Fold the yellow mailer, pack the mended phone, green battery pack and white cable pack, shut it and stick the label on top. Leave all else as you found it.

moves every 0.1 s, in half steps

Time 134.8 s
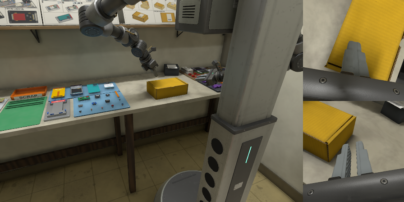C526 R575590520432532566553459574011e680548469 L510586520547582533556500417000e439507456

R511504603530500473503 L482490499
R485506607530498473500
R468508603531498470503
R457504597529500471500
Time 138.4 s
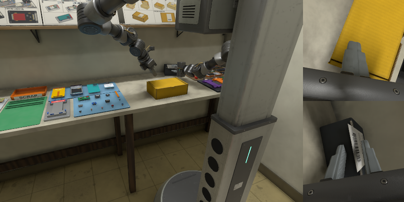C526 R545597603447515584499402518028e617547511 L509586520547582532556500417000e437505455

R498500501500500500472
hold
hold
hold
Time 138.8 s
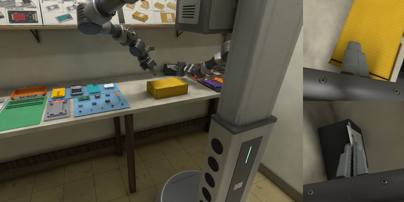C526 R545595603447514584500401516000e617547511 L509586520547582532556500417000e437505455

hold
hold
R501512497
R501504497
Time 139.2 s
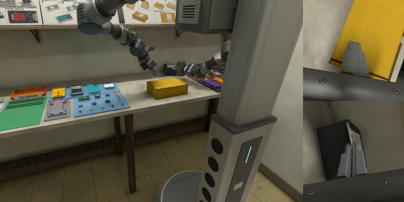C526 R545595603447513584500401516000e617547511 L509586520548582532556500417000e437505455

R502492495
R502476488
R501460482
R502446478
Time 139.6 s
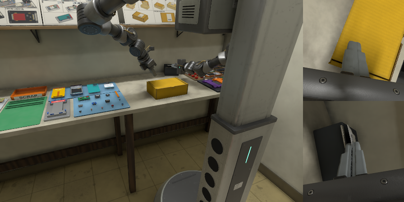C526 R545590601447515584499402518000e624547512 L509586520548582532556500417000e437505455

R502446478
R500464485
hold
hold
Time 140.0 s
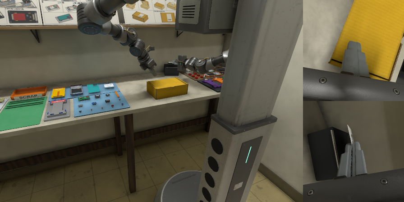C526 R545584599447515584499402518000e631547512 L509586520548582532556500417000e437505455

hold
hold
hold
hold
R501498502
